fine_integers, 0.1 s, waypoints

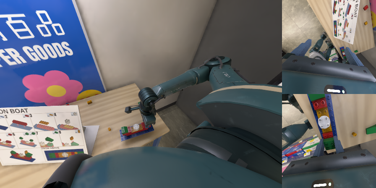R 299 -206 103, 1 -1 -100, 97 -26 1, 31. L 355 268 522, 0 1 -100, 65 -76 -1, 110. Base. Head -33 45. Camera 98 -44 580, 60 -38 -70, -54 -84 0
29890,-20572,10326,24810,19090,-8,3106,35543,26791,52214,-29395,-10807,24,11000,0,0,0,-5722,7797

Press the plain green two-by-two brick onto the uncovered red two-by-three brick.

35498,-19752,10554,24794,19143,-142,0,35542,26811,52191,-29441,-10672,44,11000,2,10,-2,-5705,7794
